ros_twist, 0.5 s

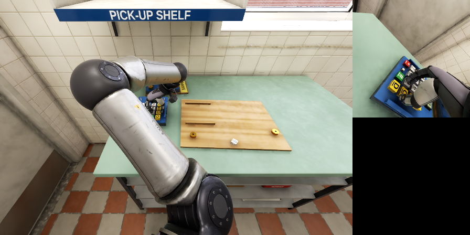R 342 -462 52, -2 -1 -100, 97 23 -3, 33, tips 13 17 104, 21 62 107, 6 63 106, -9 34 55. Base. Head -67 45. Camera 81 -76 458, 28 -65 -70, -92 -39 0

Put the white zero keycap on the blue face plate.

twist: {linear: {x: 0.002, y: 0.000, z: 0.036}, angular: {x: 0.00, y: 0.00, z: -0.02}}
gripper: {position: 0.032}
thumb: {thumb_x: 0.000, thumb_y: 0.000, thumb_z: 0.000}
index: {index_x: -0.002, index_y: -0.006, index_z: -0.001}
middle: {middle_x: -0.001, middle_y: -0.006, middle_z: -0.003}
ring: {ring_x: 0.000, ring_y: 0.000, ring_z: 0.000}
cmd_vel: {linear: {x: 0.000, y: 0.000}, angular: {z: 0.000}}
head: {pan: 0.00, tilt: 0.00}
